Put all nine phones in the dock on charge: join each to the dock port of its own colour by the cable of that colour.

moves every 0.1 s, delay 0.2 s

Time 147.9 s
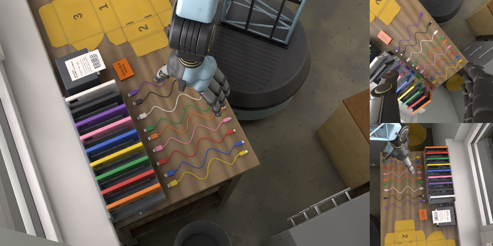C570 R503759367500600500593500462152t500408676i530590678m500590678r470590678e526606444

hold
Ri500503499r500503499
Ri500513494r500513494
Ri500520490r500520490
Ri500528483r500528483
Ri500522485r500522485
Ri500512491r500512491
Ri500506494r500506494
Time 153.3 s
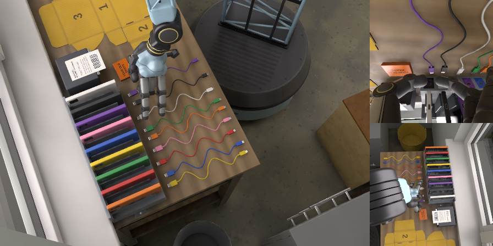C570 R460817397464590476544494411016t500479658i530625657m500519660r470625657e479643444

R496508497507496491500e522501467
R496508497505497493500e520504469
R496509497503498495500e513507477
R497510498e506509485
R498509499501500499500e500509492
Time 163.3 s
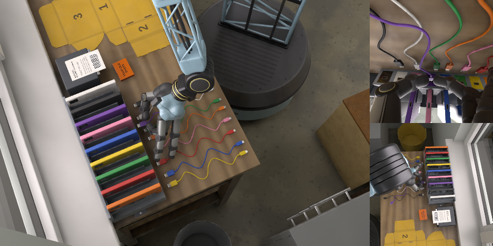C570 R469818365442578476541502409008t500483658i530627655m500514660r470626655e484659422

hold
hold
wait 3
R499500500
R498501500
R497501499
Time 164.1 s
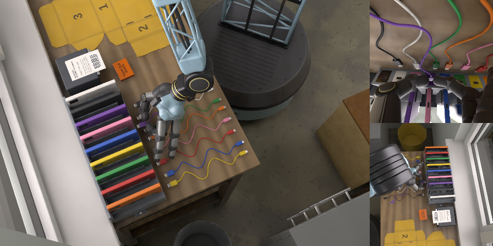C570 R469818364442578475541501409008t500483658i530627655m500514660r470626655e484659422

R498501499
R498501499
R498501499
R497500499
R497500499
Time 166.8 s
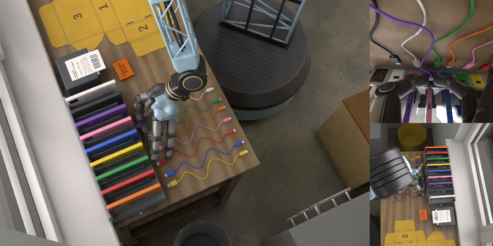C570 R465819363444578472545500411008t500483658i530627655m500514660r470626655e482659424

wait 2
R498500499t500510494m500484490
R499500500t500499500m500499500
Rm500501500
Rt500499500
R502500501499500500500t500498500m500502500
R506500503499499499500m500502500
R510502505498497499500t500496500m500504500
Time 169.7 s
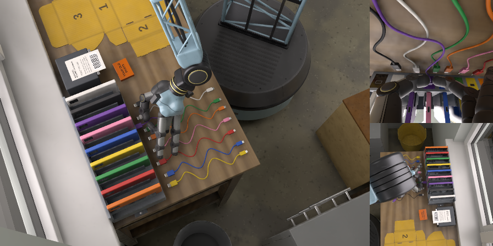C570 R469820365446577467549497413005t500485658i530625657m500513660r470623659e480661425

R496500498e499500501
R496500498e499500501
R496500499e499500501
hold
hold
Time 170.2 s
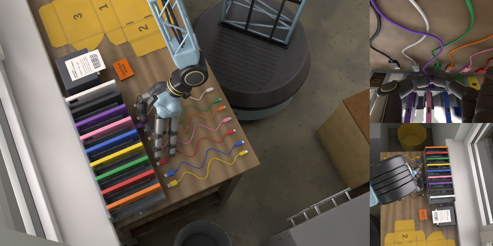C570 R467820364446578467549497413004t500486658i530625657m500513660r470623659e479661427

R499500499t500496500m500504500
R500500499t500492500m500506500
Rt500491501
Rt500492501
Rt500494501
Rt500499500
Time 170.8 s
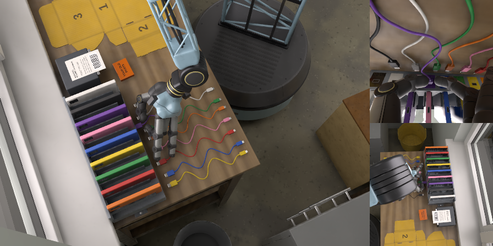C570 R467820364446577467549497413013t500481657i530625657m500517660r470623659e479661427

Rt500502500
hold
R501499501
R502494504
R503489509499500500500t500501500
R502486521497501499500
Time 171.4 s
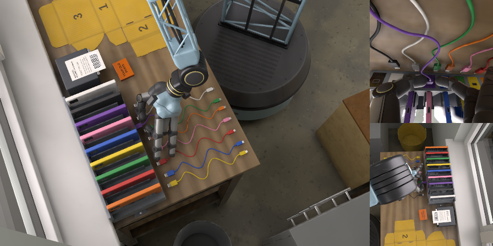C570 R467820364446577467549497413017t500479658i530625657m500519660r470623658e479661427

R498488534496502499500
R494493540495502499500e480496534
R493500538495502499500e477505534
R493507530496502499500
R494512521497501500500
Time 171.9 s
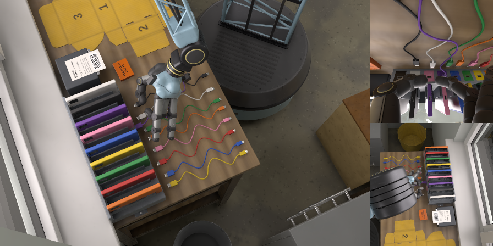C570 R466815378446576463547491412016t500479658i530625657m500519660r470623658e475656437

R496512511
R497510505
R498505501
hold
hold
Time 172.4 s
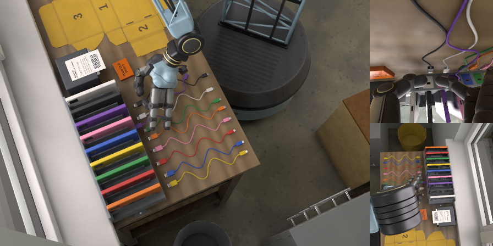C570 R464820386446575461546487412016t500479658i530625657m500519660r470623658e468662444

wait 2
R500501499500502500500
R501503499500504500500
R501507498500504500500
R501509499501504500500e498511494
R500508499e497510496
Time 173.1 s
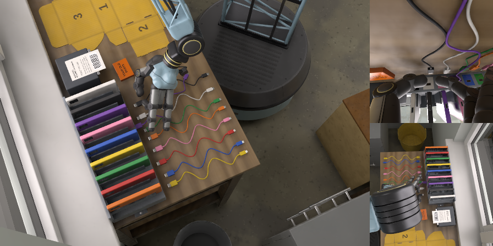C570 R464821386445575463543487411016t500479658i530625657m500519660r470623658e468663443

R500506500e498507498
R500506500e498506498
R500506500e498506499
R500504500e499504499
Re500502499
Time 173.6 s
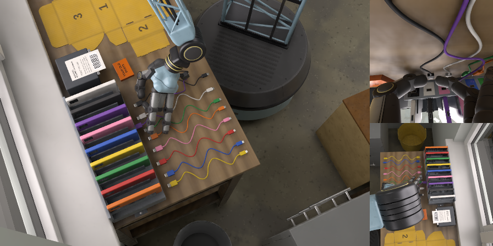C570 R464825385444575466540488409016t500479658i530625657m500519660r470623658e467667441

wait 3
R501502500t500499501
hold
hold
Rt500502501m500496500r500502498
Rt500504501m500495500
Rm500495500
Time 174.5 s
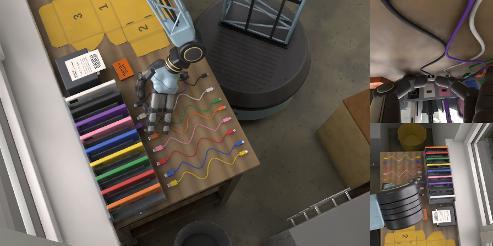C570 R464825385444575466540489409016t500480657i530625657m500519660r470623658e467668440

R501503499t500504501m500495500r500502498
Rt500501499m500495497
Rt500508495i500497503m500484490r500499501
Rt500515490i500493506m500474482r500496504
Rt500518489i500491508m500471479r500492506
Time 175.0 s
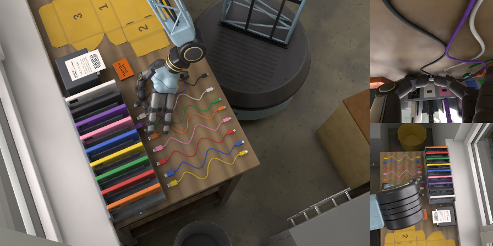C570 R464825386444575466540489409009t500482658i530625657m500515661r470622659e467668440

Rm500470479r500491507
Rt500519489i500491507r500492506
R500503500500501500500i500489508r500492505
Ri500489508m500470479r500493504
Rt500520488r500494504
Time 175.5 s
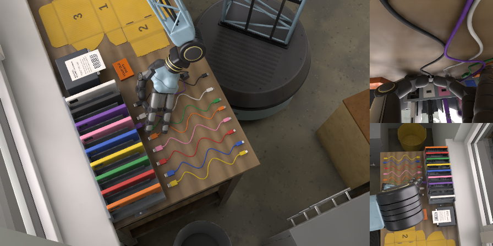C570 R464825385444575465540487409009t500482658i530619662m500514660r470612668e466668441

Ri500492506r500493504
hold
Rt500520487i500505496m500469478r500510493
Ri500510491r500517489
Ri500512489r500517488
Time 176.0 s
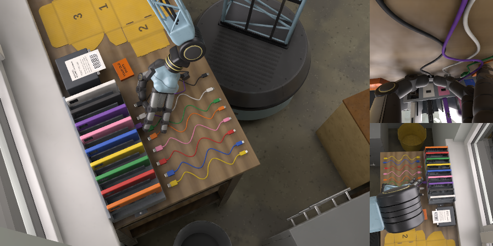C570 R464825385445575464540486409008t500482658i530615665m500514661r470601674e466668442

Ri500512489r500514489
Ri500511489r500507494
Ri500503497
Ri500498502r500505495
Ri500497503r500503497
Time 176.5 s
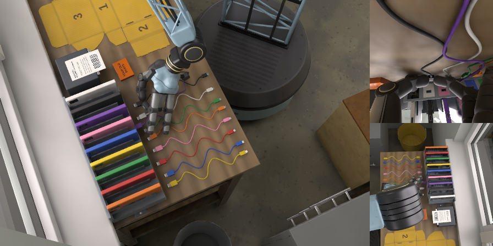C570 R464825385444575465540488409008t500483658i530625657m500515661r470623659e467668440

hold
hold
R500496501
R501488502501500500500
R500479507504500500500
R498476514507499501500e515468503
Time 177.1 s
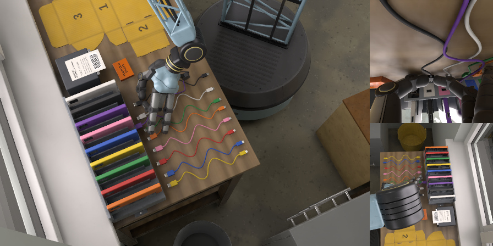C570 R464824386444575466539488409008t500483659i530621660m500514661r470624658e467667440

R493483520508499502500e512474503
R489494523508499501500e507484504
R485501517506500501500e502493503
R484504510504500501500e498499503
R487504504
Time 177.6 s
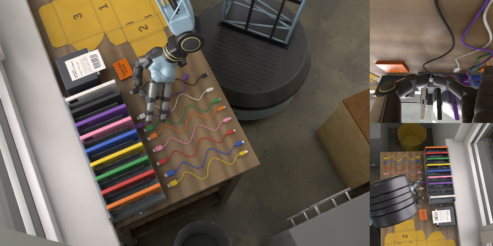C570 R461817394443578474541499409008t500483659i530621660m500514661r470624658e472655442

R491504500501500500500
R495502499
R497501498
hold
hold
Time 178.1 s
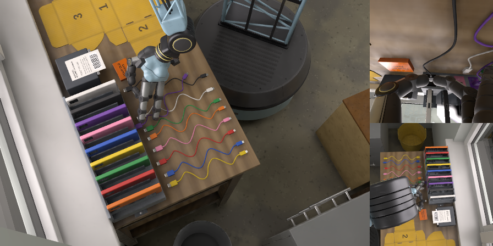C570 R456818395442578476541502409008t500483659i530621660m500514661r470624658e472655442

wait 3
R499499499
R498499497
R497499497
hold
hold
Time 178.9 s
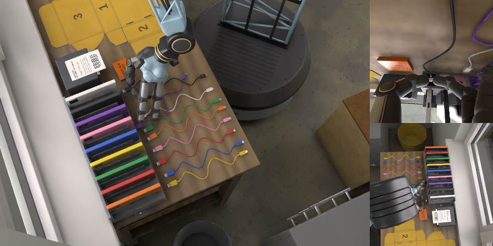C570 R455818395442578476541502409008t500483659i530621660m500514661r470624658e472655442

R500500500
hold
hold
hold
R500500500
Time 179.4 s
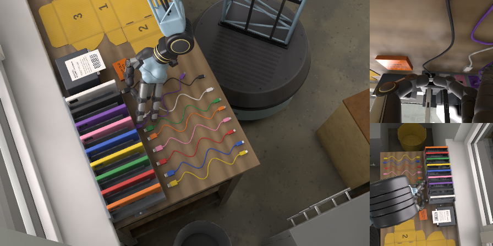C570 R455818394442578476541502409008t500483659i530621660m500514661r470624658e472655442

R498501500
R497501499
R497501499
R498501499
R497501499
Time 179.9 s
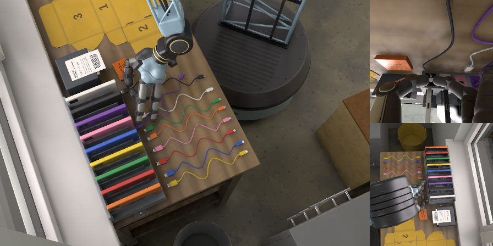C570 R454819394442578476541502409008t500483659i530621660m500514661r470624658e472655442

R497501498
R497500498
R496500498
R500500500
hold
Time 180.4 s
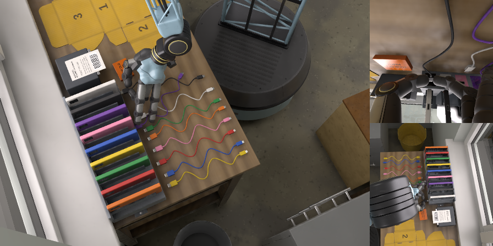C570 R453819394443578476541502409008t500483659i530621660m500514661r470624658e472656442

hold
hold
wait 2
R499500499499499500500
R498500499499498500500
R496500498499497500500
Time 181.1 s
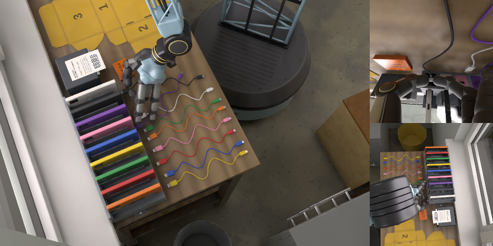C570 R453819394442578476541502409008t500483659i530621660m500514661r470624658e472656442

R496500498499497500500
hold
R497500498
hold
hold
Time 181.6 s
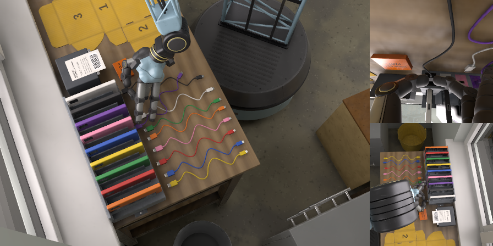C570 R453819394443578473544500410008t500483659i530621660m500514661r470624658e471656444

R496500497
R495499497
R494499496
R493500496
R492500496
R492500496
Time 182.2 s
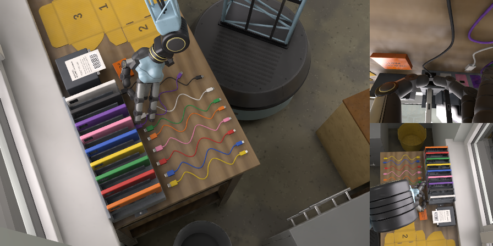C570 R452819394444578473544500410008t500483659i530621660m500514661r470624658e471656444

hold
hold
R493500496
R491499496
R492500497
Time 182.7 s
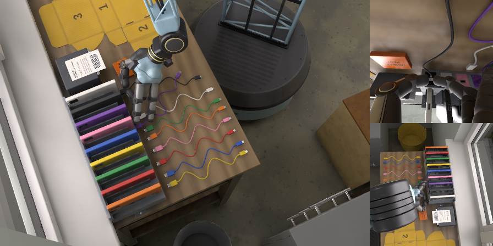C570 R451819393444578473544500410008t500483659i530621660m500514661r470624658e471655444

Rr500506494
hold
Rr500506494
Rt500501499i500504496m500488493r500497503
R498500499t500497499m500505499
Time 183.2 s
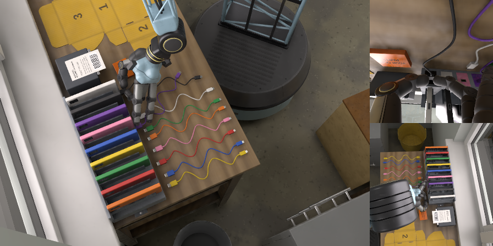C570 R450819393444578472545501411008t500483659i530621660m500514661r470629653e471655444

R500500499500499501500t500496499i500505495m500507498
Ri500507493m500508499r500499501
R500500501m500504500
Ri500505495m500500501
Rt500501500
